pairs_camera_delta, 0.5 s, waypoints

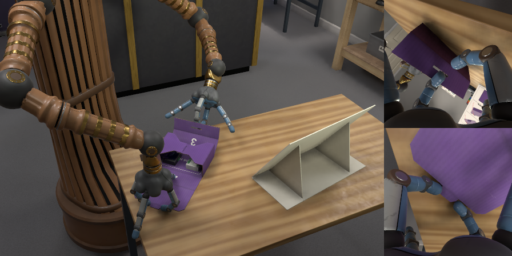R -127 276 1339, 0 81 59, 93 22 -30, 39, tips 0 -29 163, 146 0 157, 0 30 163, -144 0 159. L 25 -6 1620, -29 92 -27, 21 33 92, 24, tips 0 22 163, 146 0 158, 0 -22 162, -146 0 157. Base. Camera 1010, 0 -81 -59

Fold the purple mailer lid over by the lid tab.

R: position x=+0 y=+0 z=+0 rotation rx=-0.1 ry=+0.1 rz=-0.1 grip=-17 thumb thumb_x=+0 thumb_y=-2 thumb_z=+0 index index_x=-7 index_y=+0 index_z=+6 middle middle_x=+0 middle_y=-9 middle_z=-4 ring ring_x=+3 ring_y=+0 ring_z=+3 | L: position x=-11 y=+15 z=-34 rotation rx=-0.1 ry=+0.0 rz=+0.1 grip=+1 thumb thumb_x=+0 thumb_y=+0 thumb_z=+0 index index_x=+0 index_y=+0 index_z=+0 middle middle_x=+0 middle_y=+0 middle_z=+0 ring ring_x=+0 ring_y=+0 ring_z=+0 | base forward=+0 left=+0 turn_left=+0.0
